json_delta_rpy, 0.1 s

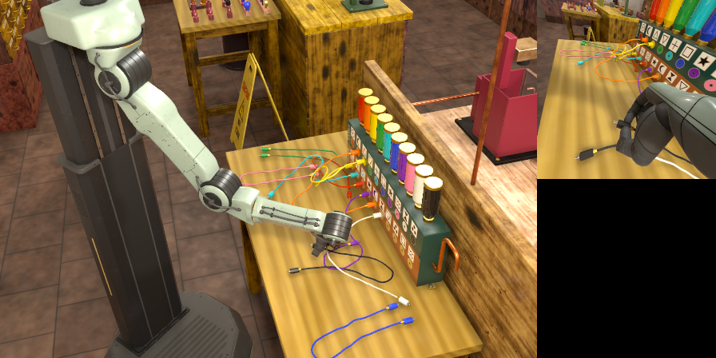R 526 236 73, -35 -13 -93, -17 98 -8, 2, tips 23 39 128, 25 66 131, 8 54 75, -13 51 67. Base. Camera 1251 -811 1331, -52 60 -61, 78 62 -6

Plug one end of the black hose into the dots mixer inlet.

{"arm": {"position": {"x": 3.9, "y": 5.0, "z": 0.7}, "rotation": {"roll": 0.0, "pitch": 0.1, "yaw": -4.3}, "grip": 0.00}}
